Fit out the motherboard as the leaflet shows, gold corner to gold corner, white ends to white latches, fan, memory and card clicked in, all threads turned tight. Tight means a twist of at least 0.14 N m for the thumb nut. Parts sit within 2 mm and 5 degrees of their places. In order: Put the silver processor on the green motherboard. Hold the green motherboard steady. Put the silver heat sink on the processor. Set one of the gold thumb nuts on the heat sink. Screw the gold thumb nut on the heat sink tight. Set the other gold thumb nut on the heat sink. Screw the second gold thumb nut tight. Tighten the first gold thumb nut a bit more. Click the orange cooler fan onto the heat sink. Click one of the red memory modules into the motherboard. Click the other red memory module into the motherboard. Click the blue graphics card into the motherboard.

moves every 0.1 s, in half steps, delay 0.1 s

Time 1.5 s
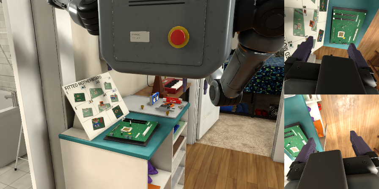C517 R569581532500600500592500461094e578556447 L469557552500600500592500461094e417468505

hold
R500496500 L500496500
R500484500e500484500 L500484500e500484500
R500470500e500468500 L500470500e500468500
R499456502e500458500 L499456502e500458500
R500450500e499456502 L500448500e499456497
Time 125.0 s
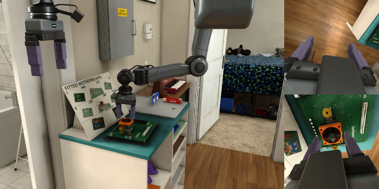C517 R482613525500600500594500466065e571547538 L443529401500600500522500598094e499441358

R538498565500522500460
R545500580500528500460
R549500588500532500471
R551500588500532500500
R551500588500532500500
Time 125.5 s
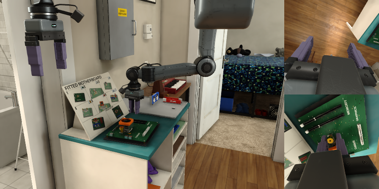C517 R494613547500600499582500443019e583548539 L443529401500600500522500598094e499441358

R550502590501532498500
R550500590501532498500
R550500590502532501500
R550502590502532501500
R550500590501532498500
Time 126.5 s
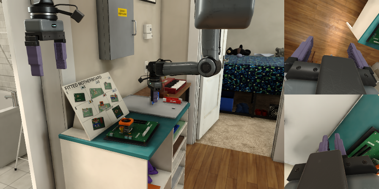C517 R522613598499600499533499406019e584548534 L443529401500600500522500598094e499441358

R552500591503532499500
R552498593500532500500
R550500590500532500500
R550500590501532498500
R550500590501532498500
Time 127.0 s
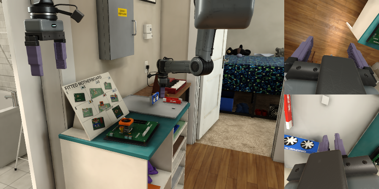C517 R535613620499600499506499400019e577548541 L443529401500600500522500598094e499441358

R550498592503532499500
R550498590502532501500e485492558
R551502588500532500500
R550506586501532498500
R541516574502528501500
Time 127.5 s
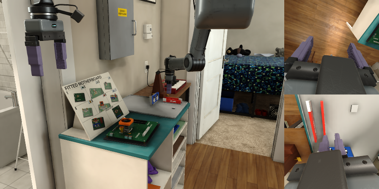C517 R550614648500600499472499404019e570545562 L443529401500600500522500598094e499441358

R533532559502520501500
R522544537501512498500
R511542518501506498500
R504526506
R500510500
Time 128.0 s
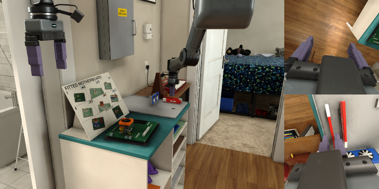C517 R555623657500600499461500408019e567540573 L443529401500600500522500598094e499441358

hold
hold
R508508496
R515516492500502500500
R511524493
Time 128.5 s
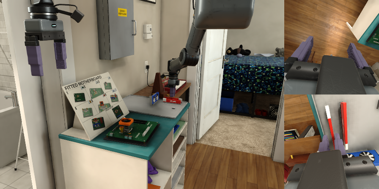C517 R557625656500600500460500408019e567541572 L443529401500600500522500598094e499441358

R503528499
R497526501
R499520502
R500512500
hold
